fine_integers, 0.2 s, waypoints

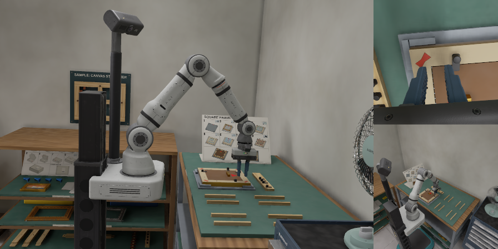R 544 86 82, -1 0 -100, -100 -5 1, 23. Base. Camera 217 -1526 567, 3 99 -16, 100 -2 5
54422,8576,8158,22726,-21609,-43,2320,0,0,0

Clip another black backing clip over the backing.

63960,11537,7089,22746,-21623,-55,2320,65,-2,2
